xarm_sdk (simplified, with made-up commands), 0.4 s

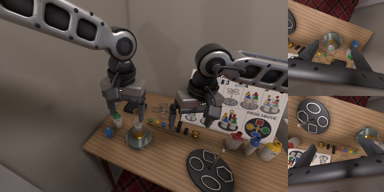R 362 -176 224, 0 0 -100, 0 100 0, 110. L 395 23 255, -1 1 -100, 36 93 0, 85. Base. Camera 127 -8 517, 81 -7 -58, -9 -100 0
right.set_servo_cartesian([362.4, -176.5, 224.4, -180.0, 0.0, -180.0])
right.set_gripper_position(850)
left.set_servo_cartesian([395.1, 22.7, 255.3, 179.8, -0.4, 158.7])
left.set_gripper_position(657)
base.move(0.0, 0.0, 0.0)

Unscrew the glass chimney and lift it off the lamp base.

right.set_servo_cartesian([362.5, -176.5, 224.5, -180.0, 0.0, -180.0])
left.set_servo_cartesian([459.7, -8.8, 233.4, 180.0, -0.2, 143.8])
base.move(0.1, 0.0, 0.0)
